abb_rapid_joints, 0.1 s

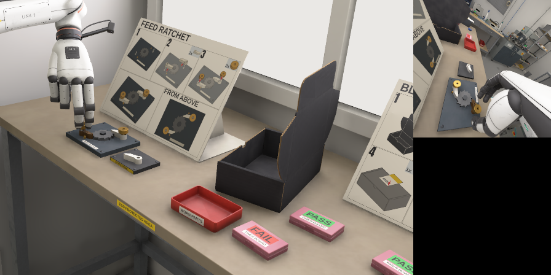R joints -12 48 41 -92 151 64, 700 13 65, 1 -1 -100, -51 -86 0, 51, tips 22 30 177, 34 103 178, 9 103 178, -14 57 94, -30 56 85. Torso joints 347. Camera -79 -1116 625, 68 61 -41, 69 -72 7
MoveAbsJ [-11.6,48.2,41.4,-92.3,150.8,63.7], vmax, fine, tool0;
g_MoveTo 51.4;
Set_thumb [21.7,30.2,176.8];
Set_index [33.5,103.1,178.3];
Set_middle [8.9,102.6,178.1];
Set_ring [-13.8,57.2,94.0];
Set_little [-30.4,55.8,84.8];
Set_torso [347.0];

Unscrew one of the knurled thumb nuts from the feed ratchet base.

MoveAbsJ [-11.6,47.9,43.3,-89.2,147.5,67.3], vmax, fine, tool0;
g_MoveTo 42.1;
Set_thumb [21.7,34.5,177.0];
Set_index [33.5,96.6,178.4];
Set_middle [8.9,97.6,178.1];
Set_ring [-13.9,57.1,93.4];
Set_little [-30.1,55.8,84.8];
